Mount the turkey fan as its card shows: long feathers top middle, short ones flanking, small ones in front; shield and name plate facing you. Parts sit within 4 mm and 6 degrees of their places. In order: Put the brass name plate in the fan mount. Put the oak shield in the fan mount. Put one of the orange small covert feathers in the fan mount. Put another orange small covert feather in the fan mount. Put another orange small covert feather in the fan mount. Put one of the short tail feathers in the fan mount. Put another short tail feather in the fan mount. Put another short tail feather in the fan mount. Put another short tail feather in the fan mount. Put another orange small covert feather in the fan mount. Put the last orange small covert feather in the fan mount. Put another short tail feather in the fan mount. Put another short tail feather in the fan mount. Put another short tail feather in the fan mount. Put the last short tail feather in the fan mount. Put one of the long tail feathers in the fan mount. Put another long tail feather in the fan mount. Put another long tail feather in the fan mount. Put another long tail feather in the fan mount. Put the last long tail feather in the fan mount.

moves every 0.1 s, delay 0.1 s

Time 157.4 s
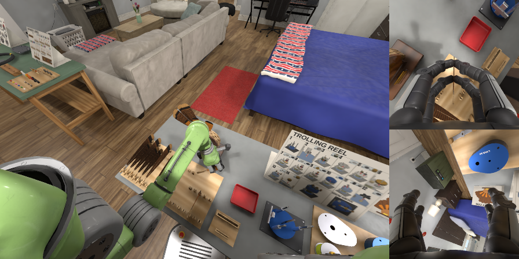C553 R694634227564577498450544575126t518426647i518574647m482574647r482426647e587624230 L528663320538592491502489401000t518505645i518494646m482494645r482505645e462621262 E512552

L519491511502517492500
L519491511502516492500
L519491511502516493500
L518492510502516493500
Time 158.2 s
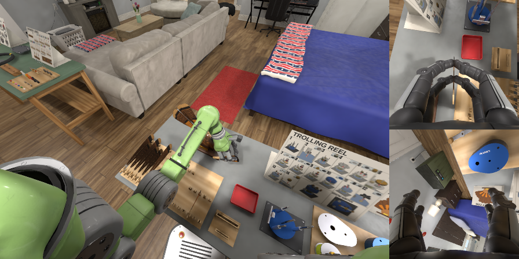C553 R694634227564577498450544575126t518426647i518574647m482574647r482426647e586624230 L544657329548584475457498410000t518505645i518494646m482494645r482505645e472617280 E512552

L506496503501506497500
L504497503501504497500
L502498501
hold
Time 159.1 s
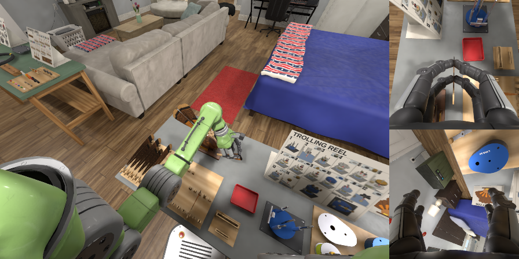C553 R694634227564577498450544575126t518426647i518574647m482574647r482426647e586624230 L547655330549583472450500414000t518505645i518494646m482494645r482505645e475616284 E512552

L508501520
L511502527
L512503529
L510502527t500470479i500544461r500459466
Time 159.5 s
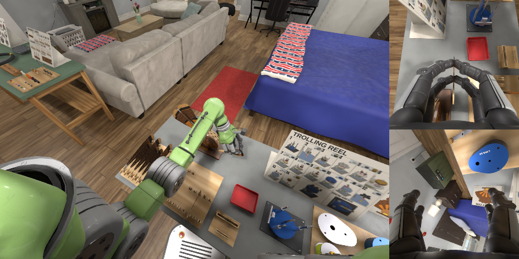C553 R694634227564577498450544575126t518426647i518574647m482574647r482426647e586624230 L551656338548583471449500414000t518505645i518494646m482494645r482505645e480613291 E512552

L508502523
L505502519
L503503517501500499500
L500504514
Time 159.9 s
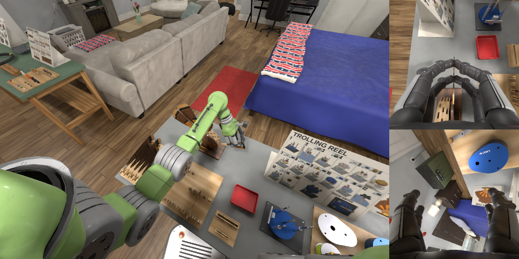C553 R694634227564577498450544575126t518426647i518574647m482574647r482426647e586624230 L555658348548583471449499414000t518505645i518494646m482494645r482505645e484609300 E512552

L496505512
L493505508
L492505505
L492504502
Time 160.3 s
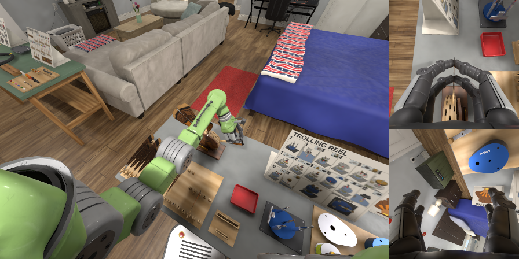C553 R694634227564577498450544575126t518426647i518574647m482574647r482426647e586624230 L554660354549582471449500414000t518505645i518494646m482494645r482505645e485607305 E512552

L493503500
hold
hold
hold
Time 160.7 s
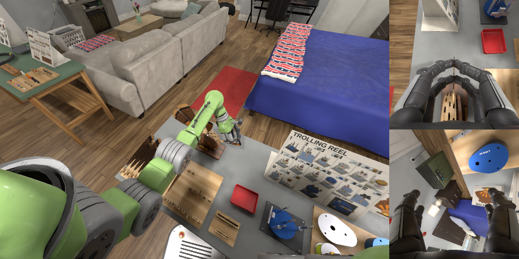C553 R694634227564577498450544575126t518426647i518574647m482574647r482426647e586624230 L552661355549583472449501414000t518505645i518494646m482494645r482505645e484608305 E512552

hold
hold
L498499499
L498498499
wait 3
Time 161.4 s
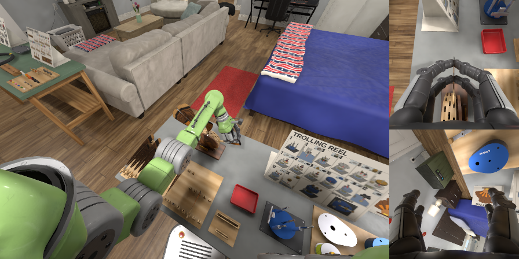C553 R694634227564577498450544575126t518426647i518574647m482574647r482426647e586624230 L552661355549583472449501414000t518505645i518494646m482494645r482505645e484608305 E512552

L497501499499499500500
L496502500
L495502501
L495502501
L494503502
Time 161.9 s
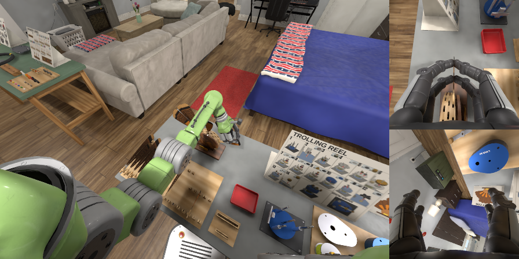C553 R694634227564577498450544575126t518426647i518574647m482574647r482426647e586624230 L551662355549582471450500414000t518505645i518494646m482494645r482505645e483608305 E512552

L493504502
L495502501
hold
hold
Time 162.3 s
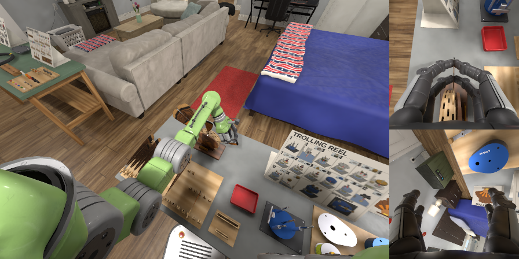C553 R694634227564577498450544575126t518426647i518574647m482574647r482426647e586624230 L549663356549582471450500414000t518505645i518494646m482494645r482505645e483609305 E512552

hold
L495502501
L492504503
L491506504
L491505504
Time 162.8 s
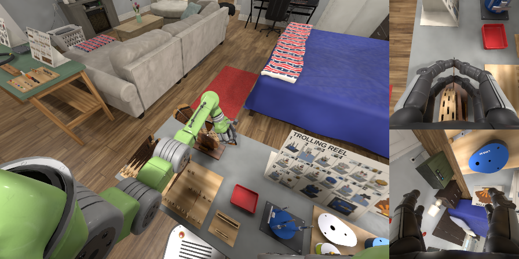C553 R694634227564577498450544575126t518426647i518574647m482574647r482426647e586624230 L547665357549583471449500414000t518505645i518494646m482494645r482505645e482609306 E512552

L492504503
L494503501
L496502500
hold
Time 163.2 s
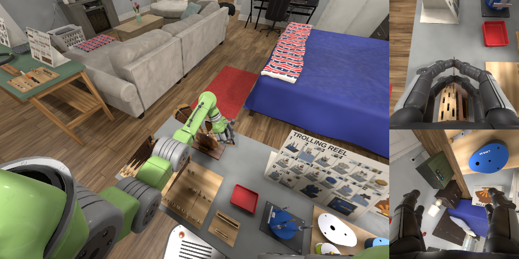C553 R694634227564577498450544575126t518426647i518574647m482574647r482426647e586624230 L545666358549582471450500414000t518505645i518494646m482494645r482505645e481609307 E512552

hold
hold
L498501499t500484491i500527484m500525486r500476487
L499500498t500501500i500501500m500501500r500499500
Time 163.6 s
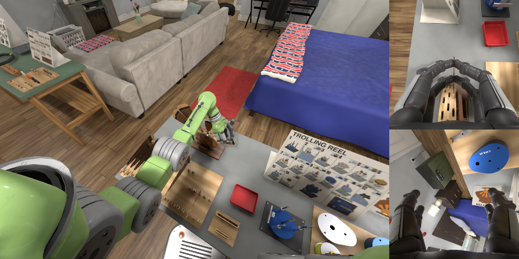C553 R694634227564577498450544575126t518426647i518574647m482574647r482426647e586624230 L545666359549582471450500414000t518505645i518494646m482494645r482505645e481609307 E512552

Li500499500m500499500r500501500
L498498499t500501500i500499500m500499500
L495493501t500501499i500499499m500499499r500501499
L492486503t500502499i500498499m500498499r500502499
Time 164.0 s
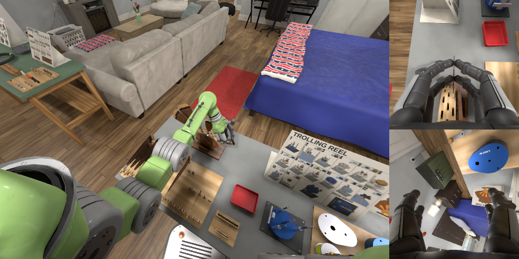C553 R694634227564577498450544575126t518426647i518574647m482574647r482426647e586624230 L545666358549582471450500414000t518508646i518491647m482492646r482508646e481609307 E512552

L489481503500499500500t500503499i500497499m500497499r500503499
L488479501500498501500t500502500r500502500
L489481493499495503500t500502501i500497501m500498501r500502501
L491486486499491506500t500502501m500498501r500502501
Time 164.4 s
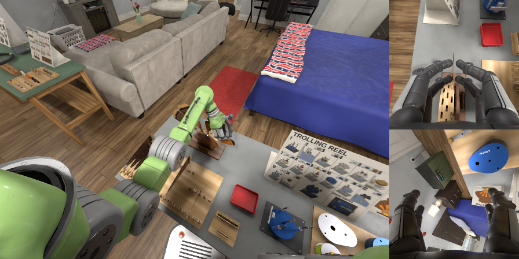C553 R694634227564577498450544575126t518426647i518574647m482574647r482426647e586624230 L541658359549583473452499412006t518510645i518489645m482489645r482510645e479607306 E512552

L491492479498488508500t500502501i500498501m500498501r500502501e494509476
L489497474498485508500t500502501r500502501e493511472
L487501472497484508500
L486503472497484509500
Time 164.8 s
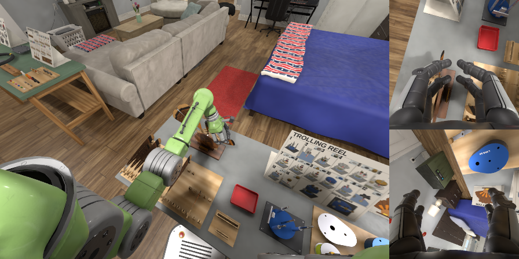C553 R694635227564577498450544575126t518426647i518574647m482574647r482426647e586625230 L537656351544588480471493405010t518513646i518487647m482487646r482512646e476611296 E512552

L486506473497484509500r500501500
L486507474497483509500
L486508474497483509500
L485508474497484509500
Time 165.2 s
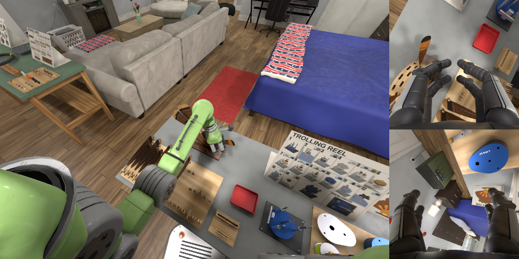C553 R694635227564577498450544575126t518426647i518574647m482574647r482426647e586624230 L531659340537592487497487401010t518513647i518487647m482487646r482513646e472614283 E512552

L486507474497484509500e492508478
L486508475497483509500e492509479
L485508475496483509500
L485507475497483509500
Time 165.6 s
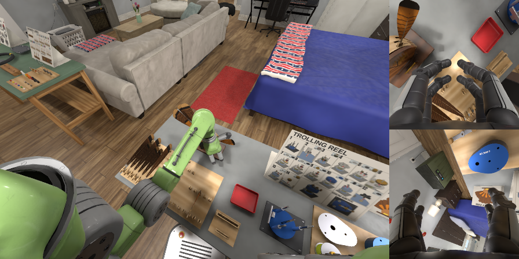C553 R694634227564577498450544575126t518426647i518574647m482574647r482426647e586624230 L525662329527596491523485404010t518513647i518487647m482487646r482513646e468616272 E512552

L485509475497484510500
L485508475497484509500
L485508475497483509500
L486509475497483509500t500498500i500502500m500501501r500498500
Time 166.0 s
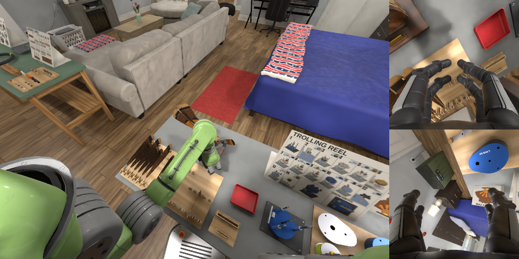C553 R694634227564577498450544575126t518426647i518574647m482574647r482426647e587624230 L519665319516598493548486413010t518513647i518487647m482487646r482513646e463615264 E512552

L486509475497483509500t500496499i500505498m500504499r500495498
L485509475497483509500t500499500i500501500m500501500r500498500
L485509476497484509500
L486510477497485509500m500499501
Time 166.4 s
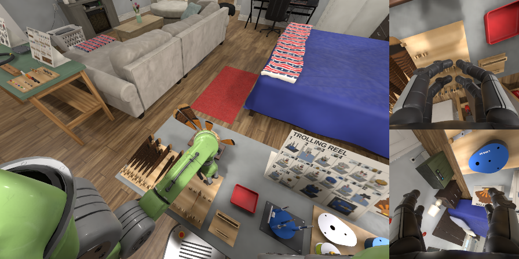C553 R694634227564577498450544575126t518426647i518574647m482574647r482426647e587624230 L513669309505600492570491429005t518511646i518490646m482489646r482510646e459615257 E512552

L487511479498486508500
L488512481498487507500
L490514484498489506500
L492517487498492504500
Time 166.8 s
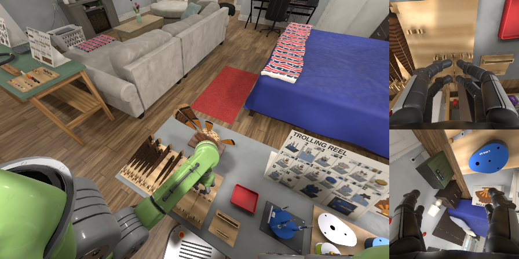C553 R694634227564577498450544575126t518426647i518574647m482574647r482426647e587624230 L508674300496599489584498445007t518512647i518488646m482488647r482511646e456615253 E512552

L494519491499495502500
L495519494
L497516497
L498513498
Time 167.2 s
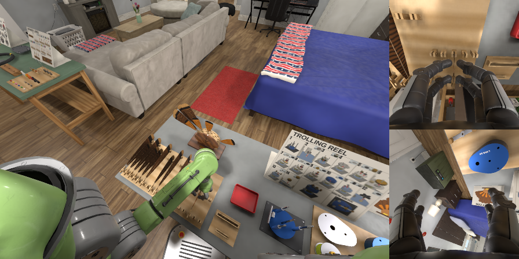C553 R694634227564577498450544575126t518426647i518574647m482574647r482426647e587624230 L506682297493599487587500450007t518512647i518488646m482488647r482511646e454617251 E512552

L499507499
hold
Le501516501
L499500500
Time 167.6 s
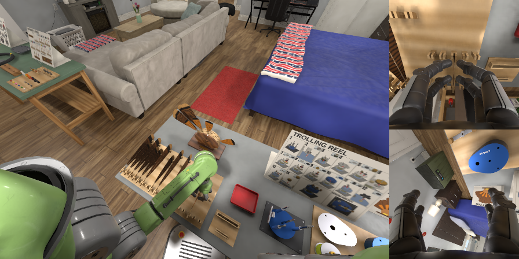C553 R694634227564577498450544575126t518426647i518574647m482574647r482426647e587624230 L506685296493599487587500450007t518512647i518488646m482488647r482511646e454619251 E512552

hold
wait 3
L499503500
L499506500501500501500
L498508499
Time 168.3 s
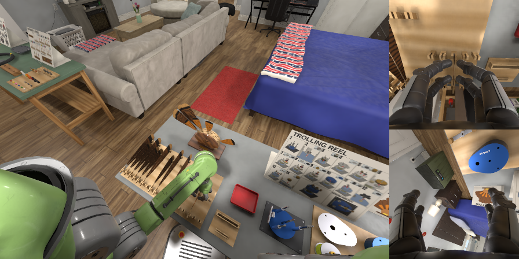C553 R694634227564577498450544575126t518426647i518574647m482574647r482426647e587624230 L506685296493599487587499450007t518512647i518488646m482488647r482511646e454620251 E512552

L498508499
L499506499
L499505499
hold
